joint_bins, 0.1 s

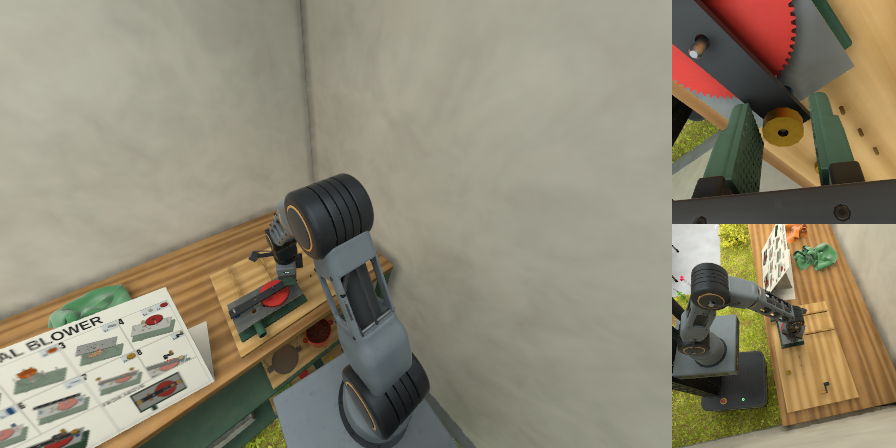R joints -6 25 116 1 38 118, 463 42 108, 1 1 -100, 92 -38 0, 35. Torso joints 523. Base. Camera 12 125 737, 64 -37 -67, -50 -87 0

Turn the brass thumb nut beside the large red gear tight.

128 128 128 129 129 86 94 128 128 128 128
